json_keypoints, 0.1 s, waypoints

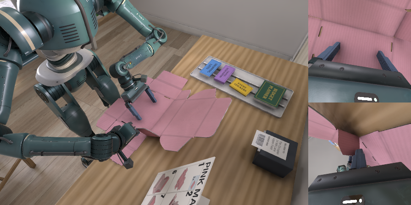R 459 -153 59, 0 77 -64, -39 -59 -71, 0. L 409 -2 18, 63 -1 -78, -2 -100 0, 109. Base. Camera 753 -505 744, -34 57 -75, 85 52 0
{"right": {"points": [458.5, -244.7, 136.1, 462.7, -146.9, 66.0, 454.9, -158.7, 51.9]}, "left": {"points": [333.4, -0.2, 111.5, 407.6, -66.4, 18.3, 410.4, 62.9, 18.4]}, "base": [0.0, 0.0, 0.000]}

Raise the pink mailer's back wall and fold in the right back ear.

{"right": {"points": [447.9, -265.6, 132.6, 450.1, -168.3, 61.7, 445.8, -181.0, 46.9]}, "left": {"points": [335.9, 1.5, 105.4, 408.9, -64.7, 11.0, 410.9, 65.3, 10.9]}, "base": [-0.3, 0.1, 0.000]}
